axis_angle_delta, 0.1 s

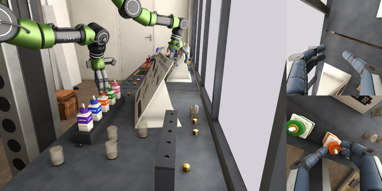R 213 61 134, 15 -17 -97, 61 -76 23, 31, tips 0 -24 144, 12 23 146, -12 24 146. L 554 559 180, 34 -1 -94, -93 -17 -34, 40, tips 0 29 146, 12 -28 147, -12 -28 147. Base. Camera 550 -711 377, -18 93 -32, 98 18 -2

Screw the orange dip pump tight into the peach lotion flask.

right position: -0.1 -0.1 0.1; rotation: -0.03 -0.01 1.00 35.5; gripper: 3.3; thumb: 0.0 -0.2 0.1; index: 0.0 0.2 0.1; middle: 0.0 0.0 0.0
left position: 0.0 0.0 0.0; gripper: 4.0; thumb: 0.0 0.0 0.0; index: 0.0 0.0 0.0; middle: 0.0 0.0 0.1
base: 0.0 0.0 0.0
